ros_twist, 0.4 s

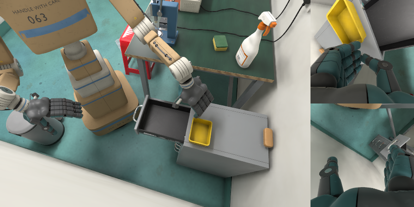R 396 -193 705, 24 41 -88, -5 91 41, 156, tips 0 -96 181, 43 93 184, 14 93 184, -14 93 184, -43 93 184. L 671 429 703, 35 25 -90, -87 -27 -41, 0, tips 0 7 178, 43 -15 183, 14 -15 183, -14 -15 183, -43 -15 183. Camera 912 92 1448, -44 19 -88, 48 87 -5

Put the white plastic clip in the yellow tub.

right_twist: {linear: {x: 0.000, y: 0.000, z: 0.000}, angular: {x: 0.00, y: 0.00, z: 0.00}}
right_gripper: {position: 0.156}
right_thumb: {thumb_x: 0.000, thumb_y: 0.000, thumb_z: 0.000}
right_index: {index_x: 0.000, index_y: 0.000, index_z: 0.000}
right_middle: {middle_x: 0.000, middle_y: 0.000, middle_z: 0.000}
right_ring: {ring_x: 0.000, ring_y: 0.000, ring_z: 0.000}
right_little: {little_x: 0.000, little_y: 0.000, little_z: 0.000}
left_twist: {linear: {x: 0.105, y: -0.047, z: 0.010}, angular: {x: 0.25, y: 0.03, z: -0.78}}
left_gripper: {position: 0.000}
left_thumb: {thumb_x: 0.000, thumb_y: 0.000, thumb_z: 0.000}
left_index: {index_x: 0.000, index_y: 0.000, index_z: 0.000}
left_middle: {middle_x: 0.000, middle_y: 0.000, middle_z: 0.000}
left_ring: {ring_x: 0.000, ring_y: 0.000, ring_z: 0.000}
left_little: {little_x: 0.000, little_y: 0.000, little_z: 0.000}
